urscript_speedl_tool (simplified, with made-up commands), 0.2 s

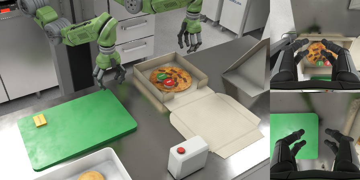R -103 687 893, 1 100 1, 86 -1 51, 56, tips 18 -36 146, 18 36 146, -18 36 146, -18 -36 146. L 251 660 1125, 0 100 0, 49 0 -87, 34, tips 18 25 147, 18 -25 147, -18 -26 147, -18 25 147. Base. Camera 780, 0 63 77, 100 0 0

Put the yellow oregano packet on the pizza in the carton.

right: speedl(in_tool([0.008, -0.235, 0.001, 0.00, 0.00, 0.00]), a=5)
right: rq_move(143)
right: set_thumb([0.000, 0.000, 0.000])
right: set_index([0.000, 0.000, 0.000])
right: set_middle([0.000, 0.000, 0.000])
right: set_ring([0.000, 0.000, 0.000])
left: speedl(in_tool([0.000, 0.000, 0.000, 0.00, 0.00, 0.00]), a=5)
left: rq_move(187)
left: set_thumb([0.000, 0.000, 0.000])
left: set_index([0.000, 0.000, 0.000])
left: set_middle([0.000, 0.000, 0.000])
left: set_ring([0.000, 0.000, 0.000])
set_base([0.000, 0.000, 0.00])
